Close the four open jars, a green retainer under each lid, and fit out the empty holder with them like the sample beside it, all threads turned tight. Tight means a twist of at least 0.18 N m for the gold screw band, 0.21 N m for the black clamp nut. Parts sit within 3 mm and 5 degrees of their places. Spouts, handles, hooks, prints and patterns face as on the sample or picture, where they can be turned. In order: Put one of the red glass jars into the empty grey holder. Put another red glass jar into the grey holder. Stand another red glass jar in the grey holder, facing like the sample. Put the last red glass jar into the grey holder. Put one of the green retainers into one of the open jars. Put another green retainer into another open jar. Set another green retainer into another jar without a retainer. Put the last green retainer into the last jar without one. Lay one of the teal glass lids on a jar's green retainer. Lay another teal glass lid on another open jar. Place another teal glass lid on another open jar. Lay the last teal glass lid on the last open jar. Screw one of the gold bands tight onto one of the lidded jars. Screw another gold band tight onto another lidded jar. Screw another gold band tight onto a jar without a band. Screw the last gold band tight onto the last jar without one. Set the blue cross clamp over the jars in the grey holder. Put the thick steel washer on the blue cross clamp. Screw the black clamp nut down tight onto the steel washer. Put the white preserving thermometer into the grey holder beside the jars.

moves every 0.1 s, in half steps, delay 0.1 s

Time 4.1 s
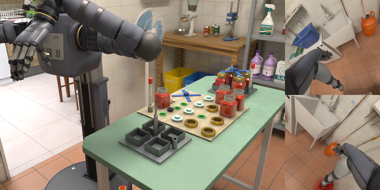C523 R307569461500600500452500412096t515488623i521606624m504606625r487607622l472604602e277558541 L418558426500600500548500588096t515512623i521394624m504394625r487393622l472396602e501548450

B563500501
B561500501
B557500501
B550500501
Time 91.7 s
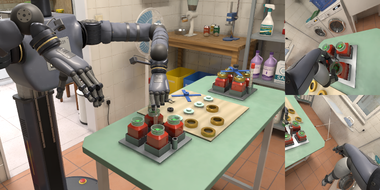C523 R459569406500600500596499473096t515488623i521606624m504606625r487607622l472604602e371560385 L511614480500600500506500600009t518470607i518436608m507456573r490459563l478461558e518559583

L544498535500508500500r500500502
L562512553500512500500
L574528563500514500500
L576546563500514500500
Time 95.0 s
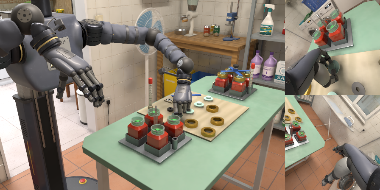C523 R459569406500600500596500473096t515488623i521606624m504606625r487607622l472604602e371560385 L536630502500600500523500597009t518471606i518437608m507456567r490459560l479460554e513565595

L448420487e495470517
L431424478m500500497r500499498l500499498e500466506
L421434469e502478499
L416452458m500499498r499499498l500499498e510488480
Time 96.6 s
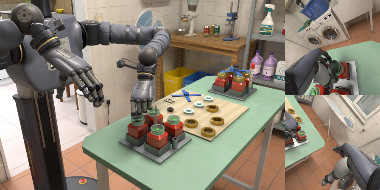C523 R459569406500600500596499473096t515488623i521606624m504606625r487607622l472604602e371561385 L495613462500600500523500597010t518471606i518437608m507455563r490458556l478458551e522560562

hold
L499502502
L499506504
L499508504
L499510502e500496500
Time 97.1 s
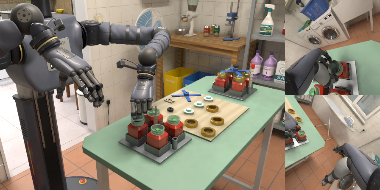C523 R459569406500600500596499473096t515488623i521606624m504606625r487607622l472604602e371561385 L495614462500600500523500597010t518471606i518437608m507455563r490458556l478458551e522561562

L500508500
L500506500
hold
L500502500t500496499i501508497r500499500
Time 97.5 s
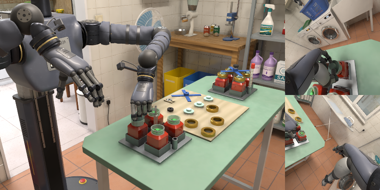C523 R459569406500600500596499473096t515488623i521606624m504606625r487607622l472604602e371560385 L495616462500600500523500597010t518471606i518437608m507455563r490458556l478458551e522560562

Lt500499499i500503499r500499500
L500500500t500501500i500499500r500501500
L500498500t500502500i500497500r500501500
Lt500504501i500496500
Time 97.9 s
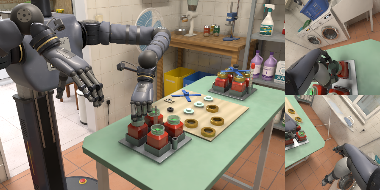C523 R459569406500600500596499473096t515488623i521606624m504606625r487607622l472604602e371560385 L495616462500600500523500597010t518471607i518436608m507455563r490457556l478458551e522561562

Lt500505500i500496500
Lt499503500i499496500m500501505r500500503l500501504
Li499497499m500501506r500501503l500501503
Li499499499m500500506r500501507l501502506
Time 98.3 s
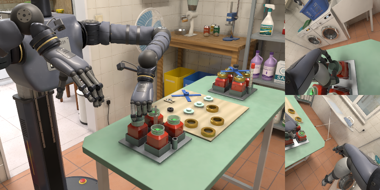C523 R459569406500600500596499473096t515488623i521606624m504606625r487607622l472604602e371560385 L495616462500600500523500597018t518476607i518431608m507455564r490458557l478459552e522560562

L500492500m499500506l501501503
L500482500m499500505l500500503
L499466502m500501504r500500502l500500502
L501454504t499501499i500499500r500500502
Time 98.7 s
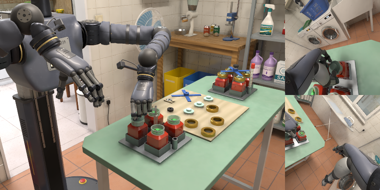C523 R459569406500600500596499473096t515488623i521606624m504606625r487607622l472604602e371560385 L495613462500600500523500597018t517476607i517430607m506456573r490459563l478460557e522559563

L511460512m500500501r500500502
L524474526500498500500l501500501
L545488546500496500500
L565494564500494500500
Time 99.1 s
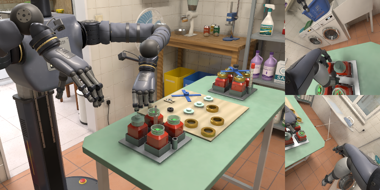C523 R459569406500600500596499473096t515488623i521606624m504606625r487607622l472604602e371560385 L499605466500600500522500598019t517477606i517429608m506456574r490459565l479460559e521556569

L574500575500494500500e484500579
L578502578500494500500e480498577
L578508578500494500500e477500573
L576516576502492501500e477502566
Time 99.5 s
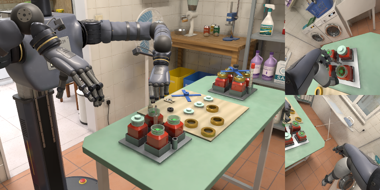C523 R459569406500600500596499473096t515488623i521606624m504606625r487607622l472604602e370560385 L513605480500600499518501598019t517477606i517429608m506456574r490459566l479460559e518556583

L575528573502492501500
L572542570500494500500
L568552569500494500500
L566558569500494500500
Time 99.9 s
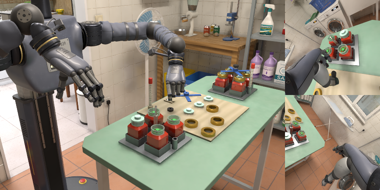C523 R459569406500600500596499473096t515488623i521606624m504606625r487607622l472604602e371561385 L529611496500600500512500599019t517477606i517429608m506456574r490459566l479460559e513558596

L566558567500494500500
L567558565e489506516
L562554561501496498500e493506509
L553550555501494498500
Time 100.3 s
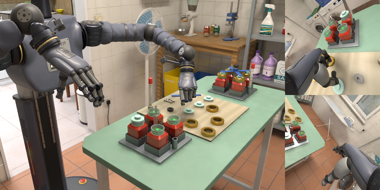C523 R459569406500600500596499473096t515488623i521606624m504606625r487607622l472604602e371561385 L544624511499600499509501600019t517477606i517429608m506456574r490459566l479460559e510561602

L535534537
L518516518
L507504506
hold
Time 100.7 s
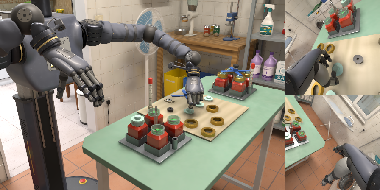C523 R459569406500600500596500473096t515488623i521606624m504606625r487607622l472604602e371560385 L553632519500600499506501600019t517477606i517429608m506456574r490459566l479460559e509563602

hold
hold
L498506499
L496514501
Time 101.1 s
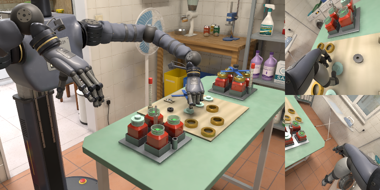C523 R459569406500600500596499473096t515488623i521606624m504606625r487607622l472604602e371560385 L553632520500600500506500600019t517477606i517429608m506456574r490459566l479460559e509563603

L496520501
L498520499
L500518500
L500514500t501496500i501504500
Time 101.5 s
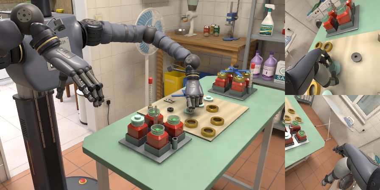C523 R459569406500600500596499473096t515488623i521606624m504606625r487607622l472604602e371560385 L552636520500600500506500600019t517477606i517429608m506456574r490459566l479460559e509565602

Li501505500
L500502500i500505500
Lt500498500i500505500
Lt500498500i500505500
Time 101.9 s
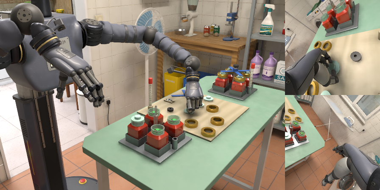C523 R459569406500600500596499473096t515488623i521606624m504606625r487607622l472604602e371560385 L552637520500600500506500600013t517473606i517434608m506456574r490459566l479460559e509565602

Lt500498500i501505500
Lt500501500i500501500
Lt500498499i500502498m500500499r500500499
Lt501495498i501505497m500500497r500500497l500500497
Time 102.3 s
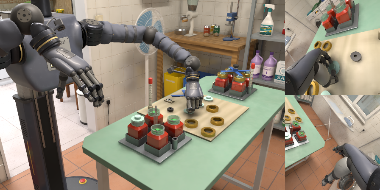C523 R459569406500600500596499473096t515488623i521606624m504606625r487607622l472604602e371560385 L552637519500600500506500600011t517473606i518437608m506456574r490459566l479460559e509565602

Lt500493498i501507497
L500496500t500494498m500500497r500500497
L500486500t500493498i501509497m500500497r500500497l501499498
L501464498t501493497m500500497l501499498
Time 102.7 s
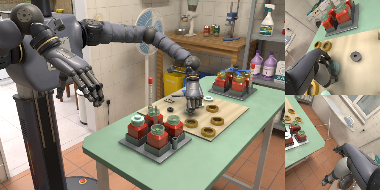C523 R459569406500600500596499473096t515488623i521606624m504606625r487607622l472604602e371560385 L552637520500600500506500600009t517471606i518437608m506456570r490459562l479460556e509565602

L499444489m500500497r500500497l501499498
L497428468500504500500m500500497l500500498
L494420446502508501500m500500497r500499497l500500498
L492424427502510501500e528482454
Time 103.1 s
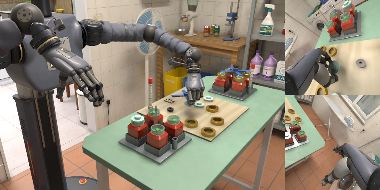C523 R459569406500600500596499473096t515488623i521606624m504606625r487607622l472604602e371560385 L552624515500600499508500600009t518471607i518437608m506456566r490459559l479459554e509563602

L487436413500512500500m500499497r500499498l500499498e531484442
L479454405500514500500e532490432
L474472401500514500500e529496427
L468486401500516500500r499499499e526500422
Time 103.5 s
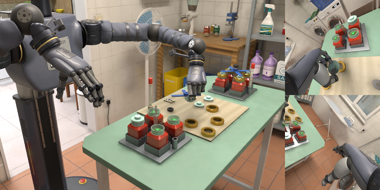C523 R459569406500600500596500473096t515488623i521606624m504606625r487607622l472604602e371560385 L548612496500600500517500598009t518471607i518437608m506455563r490458557l478459551e516560590

L461494402498516499500e522498421
L453498403498516499500
L447498408500516500500
L442500413500516500500
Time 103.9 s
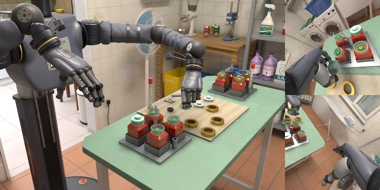C523 R459569406500600500596500473096t515488623i521606624m504606625r487607622l472604602e371560385 L539610475500600500529500596009t518471607i518437608m506455563r490458556l478458551e521559573

L437500415500514500500
L429500420498514499500e502500428
L426498423498516499500e498494435
L429500434498514499500e496496441
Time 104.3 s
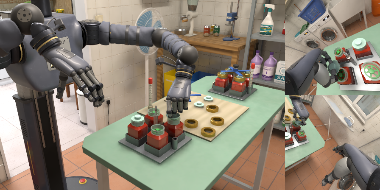C523 R459569406500600500596500473096t515488623i521606624m504606625r487607622l472604602e371560385 L525611456500600500540500592009t518471607i518437608m506455563r490458556l478458551e522560556

L438504447500512500500
L457510467
L477514485500504500500
L493510496
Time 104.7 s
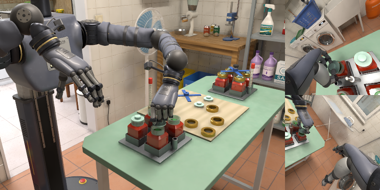C523 R459569406500600500596499473096t515488623i521606624m504606625r487607622l472604602e371560385 L513612446500600500547500588009t518471607i518437608m506455563r490458556l478458551e521560545

hold
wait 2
L499502502
L499506504
L499508504
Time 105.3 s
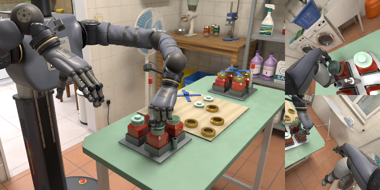C523 R459569406500600500596499473096t515488623i521606624m504606625r487607622l472604602e371560385 L513613446500600500547500588009t518471607i518437608m506455563r490458556l478458551e520561545

L499510502
L500510500
L500508500
hold
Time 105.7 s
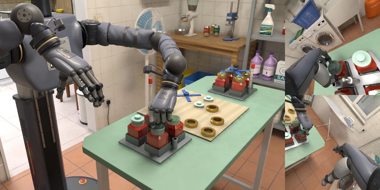C523 R459569406500600500596499473096t515488623i521606624m504606625r487607622l472604602e371560385 L513615446500600500547500588009t518471607i518437608m506455563r490458556l478458551e520562545

Lt499495498i501507497
Lt500498499i501502499
Lt500501500i500499500
L500498500t501503500i500498500
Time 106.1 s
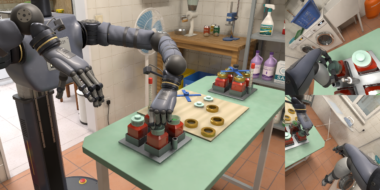C523 R459569406500600500596499473096t515488623i521606624m504606625r487607622l472604602e371560385 L513616446500600500547500588009t517471607i518437608m506455563r490458556l478458551e520563545

Lt500504501i499497500
Lt499505500i499496500
Li499495499m500501505r500501502l500501501
Lm500502507r500502506l501502505
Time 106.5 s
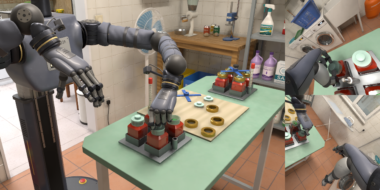C523 R459569406500600500596499473096t515488623i521606624m504606625r487607622l472604602e371560385 L513615446500600500547500588015t518475607i517433609m506455563r490458556l478458551e520562545

Lt500500499m500502507r500500505l500501504
L500492500m500500506r500500503l500501503
L500484500m500499504r500500502l500500502
L499474502m500499503r500500502
